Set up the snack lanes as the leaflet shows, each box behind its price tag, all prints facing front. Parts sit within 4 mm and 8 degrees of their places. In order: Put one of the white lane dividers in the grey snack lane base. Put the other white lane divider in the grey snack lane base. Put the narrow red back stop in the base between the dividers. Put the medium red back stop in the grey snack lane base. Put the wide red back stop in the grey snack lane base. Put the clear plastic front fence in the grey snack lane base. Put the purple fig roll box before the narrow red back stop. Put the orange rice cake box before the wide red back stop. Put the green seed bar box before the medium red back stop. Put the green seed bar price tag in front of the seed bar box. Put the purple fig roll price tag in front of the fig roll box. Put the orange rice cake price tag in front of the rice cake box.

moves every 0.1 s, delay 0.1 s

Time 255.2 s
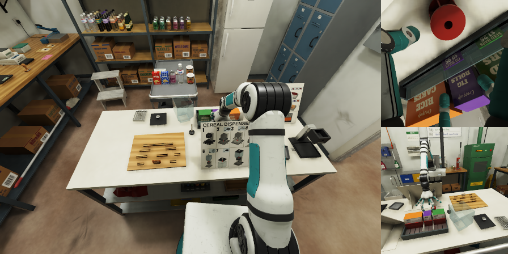C549 R546688425498596527493473596109t500438647i611464630m536551647r463551647l388464629e548565329

R476453508499499500500
R468457509
R461464509499500500500
R456471507499500500500
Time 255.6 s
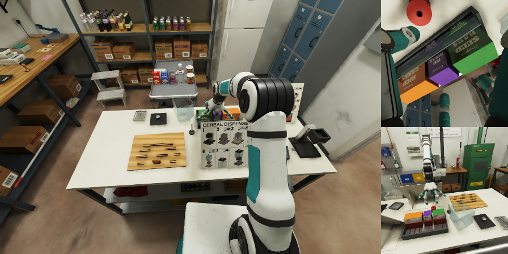C549 R534669428498597526492474596109t500438647i611464630m536551647r463551647l388464629e544558324

R452478505499500500500
R449485501499500500500
R447490497
R447494493499499500500
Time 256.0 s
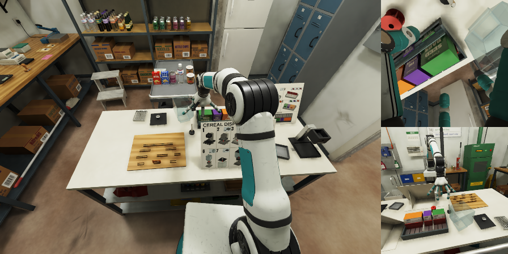C549 R512661430499597524493476597109t500438647i611464630m536551647r463551647l388464629e535559323

R447498489498499501500
R449503484
R451505480499500500500
R453507475499500500500
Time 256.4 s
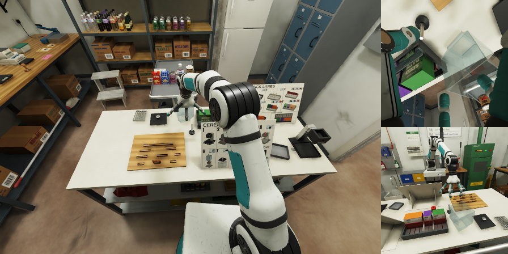C549 R486661423499598522492478597109t500438647i611464630m536551647r463551647l388464629e523562322

R455509471
R459511467499500501500
R462512464
R466513460499499500500
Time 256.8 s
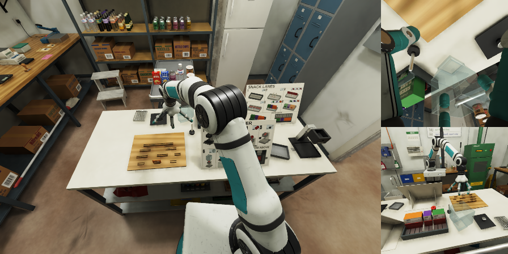C549 R469666411499598521492479597109t500438647i611464630m536551647r463551647l388464629e517561319

R469513457498499500500
R473514455
R477515453
R481515451498500500500
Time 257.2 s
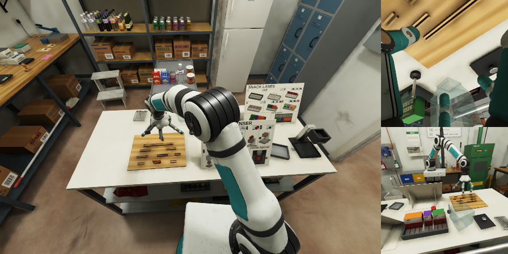C549 R456673393499598519491481598109t500438647i611464630m536551647r463551647l388464629e511559312

R484515449
R487516449
R491516449499499501500
R495517451498500501500
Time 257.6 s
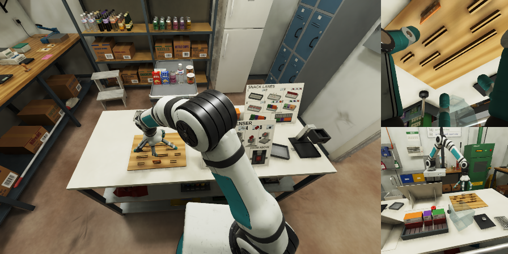C549 R449680371499598518491482598109t500438647i611464630m536551647r463551647l388464629e507555304

R498518455498500500500
R500518464
R502516474
R502513485
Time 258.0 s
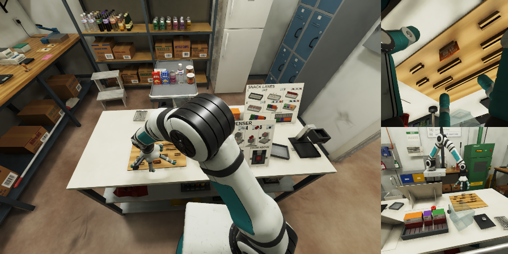C549 R448689352499599516491484598109t500438647i611464630m536551647r463551647l388464629e504553298

R501509494
R501505498
hold
hold
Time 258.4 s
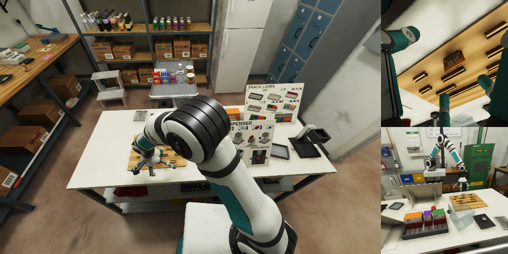C549 R448692351499599516491484598109t500438647i611464630m536551647r463551647l388464629e503554298

hold
Rt500499500i501500499m501501500r500501500l501500501
Rt500492502i494502505m505506501r496506502l507502506
Rt500484502i484505511m511514501r490514501l517505512
Rt500479501i478507514m514519500r486519500l523508515
Rt500482499i482506510m512516499r488516499l521507512
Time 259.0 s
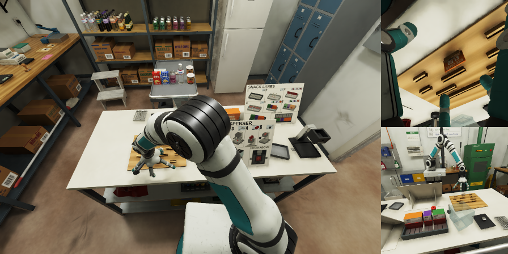C549 R448692351499599516491484598124t500430648i604466637m541556648r459557648l394465635e503554298

Rt500489498i490503503m507510498r493510498
Rt500493498i498501499l506502503
hold
Rt500499500
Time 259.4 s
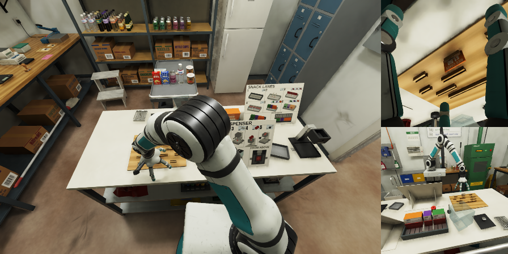C549 R448692351499599516491484598159t500410647i584473648m553573647r447573647l414472647e503554298

R501501499t500507500i498500499m498497500r502497500l504501500
R501504499t500511500i494502500m496494500r504494500l507502500
R501508499t500512500i491503500m494492500r506492500l509503500
R501513499t500509500i490503500m494492500r506492500l510503500
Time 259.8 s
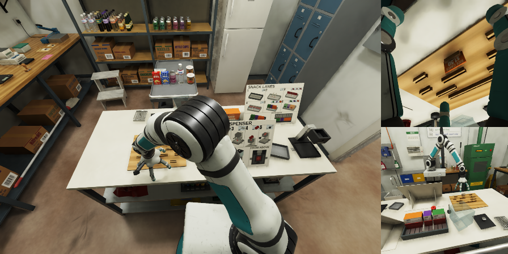C549 R448693351499599516491484598155t500416647i582473647m551570647r450570647l418473647e503555299

R501514500t500507500i490503500m494492500r506491500l510503500
R501511500t500505500i490503500m494491500r506491500l510503500
R501505499t500504500i490503500m493491500r506491500l510503500
R501501499t500505500i489504500m493491500r507491500l510503500
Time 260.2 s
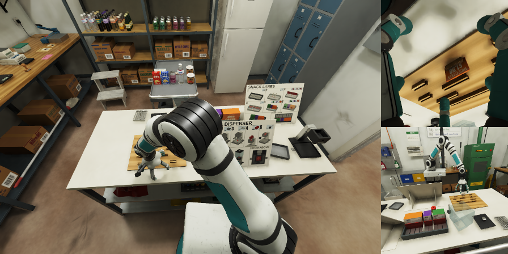C549 R449699351499599516491484598131t500427647i570477647m543560647r457559647l430477647e500558301

Rt500506500i496501500m497496500r503496500l509503500
Rt500507500i496501500m497496500r503496500l504501500
Rt500508500i497501500m498497500r502497500l503501500
Rt500501500i492503500m495493500r505493500l506502500
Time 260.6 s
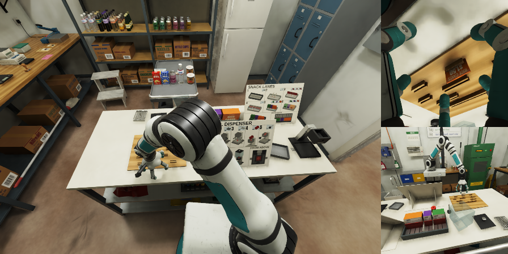C549 R449699351499599516491484598113t500434647i561480647m537552647r463552647l440480647e500558301

Rt500497500i500501500m500499500r500499500l500500499
Rt500499500i499500500m500500499r500500499l500500499
Ri499500500m500500499r500501500l500501500
Rt500513499i483505498m490486498r510486498l517506498
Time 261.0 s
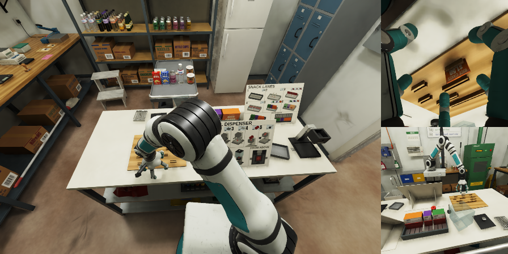C549 R448699351499599516491484598108t500435647i558481647m536549646r464549646l442481646e500558301

Rt500502500i501500500m500501501r500500501l500500501
Rt500501500i504499500m502503501r498503500l497499500
hold
hold
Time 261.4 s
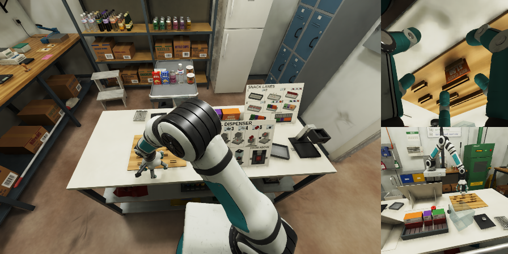C549 R448699351499599516491484598104t500439647i557482647m535548647r465548647l444482647e500558301

Rl498499500
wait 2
R501502499
R501505498
R501510498
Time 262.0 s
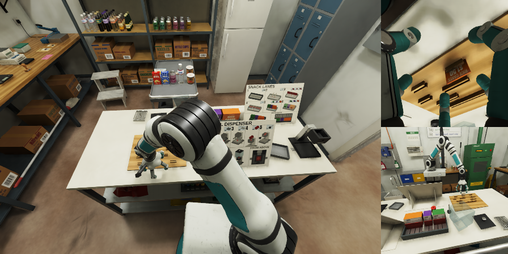C549 R449700351499599516491484598106t500439647i558481647m535549647r464549646l442481647e500558301

R501512499
R501510499
R501507499
hold
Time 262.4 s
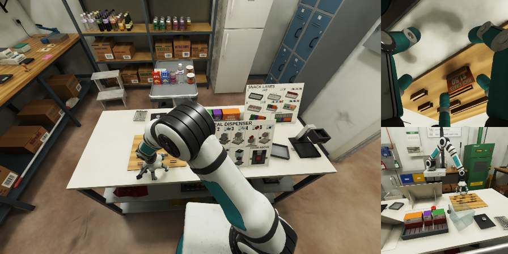C549 R449705351499599516491484598106t500439647i558481647m535549647r464549646l442481647e498561302

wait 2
R501499499t500503500i497501500m498497500r502497500l503501500
Rt500505500i495501500m497496500r503496500l505502500
Rr503496500
Rt500505500i495502500m497496500r503496500l505502500
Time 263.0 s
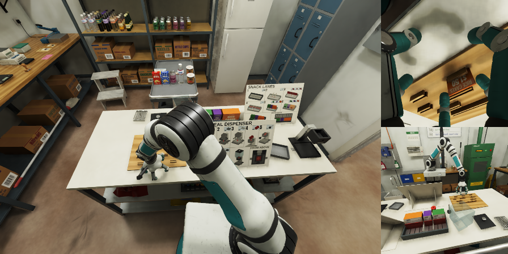C549 R449706351498599516491484598101t500441647i556482647m534547647r466548646l444482647e497562303

Rt500505500i495502500m497496500r503496500l505501500
Rt500503500
hold
hold
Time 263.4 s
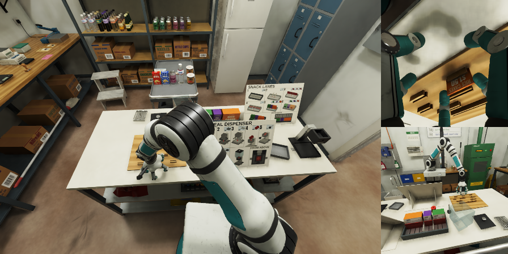C549 R449706351498599516491484598092t500447647i550484647m532543647r468544646l450483647e497562303

Rt500501500
Rr502498500
hold
Rm498499499
Rm497498499r503498500
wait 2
R501495500
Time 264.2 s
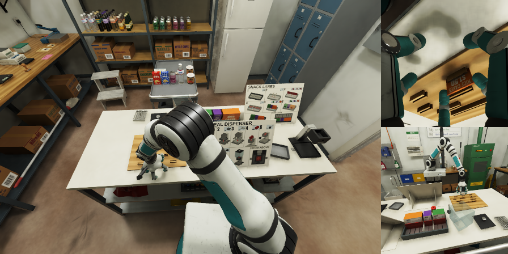C549 R449706351499599516491484598090t500448647i550484647m532542646r468543647l451484647e497562303

R501490501r503498500
R501481501m497499500
R501473503r504499500
R502466511m496499500
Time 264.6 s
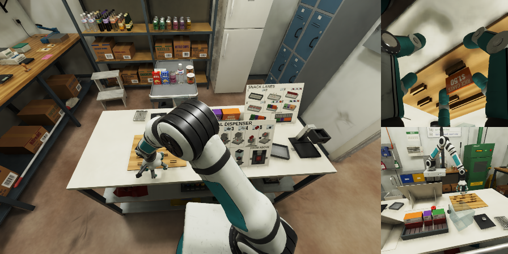C549 R449700351498599516491484598089t500448647i550484647m532542646r469541647l451484647e499559302

R503463521
R506464532
R511468540
R514474545501500500500
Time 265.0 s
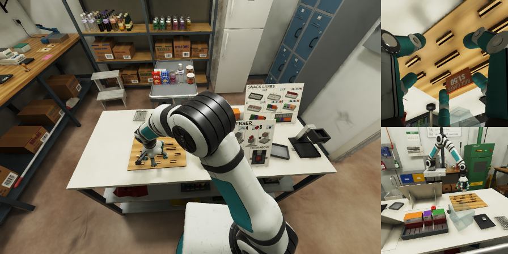C549 R450685363498599516491484598089t500448647i550484647m531542646r469541647l451484647e506554301

R517478546m495500500
R521481545501500500500
R524483545502500500500r505500499
R527486544
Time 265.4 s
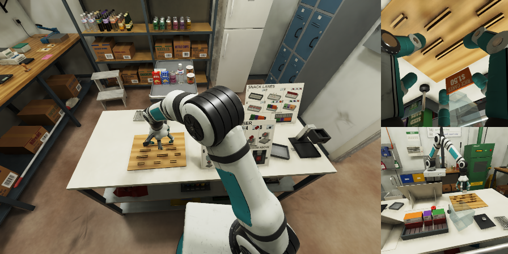C549 R459675386498598517491483598089t500448647i550484647m531542647r469542647l451484647e512555309

R529487543
R532488541502501500500
R535490539
R538491536m495499500r505500500
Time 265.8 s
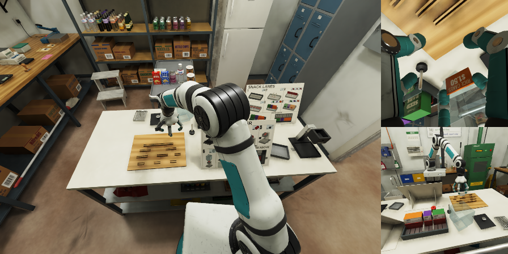C549 R473670405498598519492481598089t500448647i550484647m531542647r469542646l451484647e518558316

R541492534501500500500
R543493532502500500500
R545493529
R547495525502500500500
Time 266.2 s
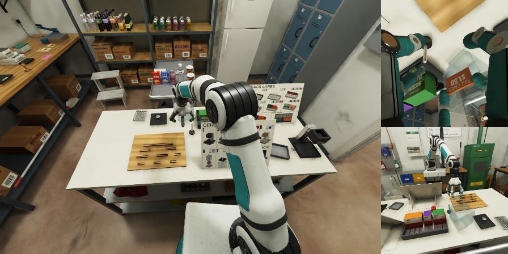C549 R488668418498598520491480598089t500448647i550484647m531542647r469543647l451484647e523560320

R549496522m494499499r506499500
R551498519
R552499516502501500500m494498499
R553500512
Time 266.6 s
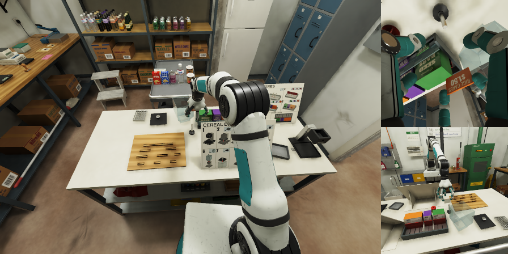C549 R510667428498598521491479597089t500448647i550484647m531542647r469543647l451484647e532561325

R553502509r506498499
R554504506501500499500
R554506502
R554509498502500500500
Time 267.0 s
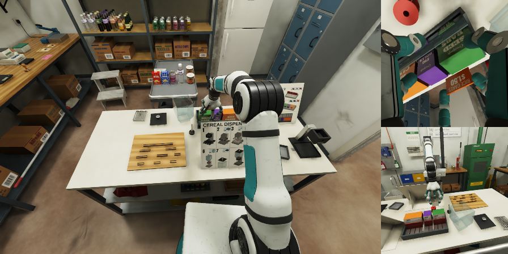C549 R536669432498597523492477597089t500448647i550484647m531542647r469542647l451484647e544562327

R553512495m494499499r506499499
R551517492
R548521490501501500500
R544527488r507499499
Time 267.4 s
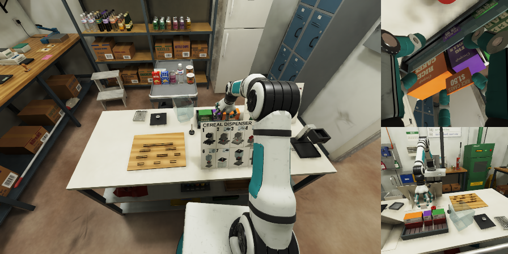C549 R555676430498597524492476597089t500448647i550484647m531542646r469542647l451484647e551562327

R540532487501500499500m494500500
R531537488501500499500
R521539490
R512535493
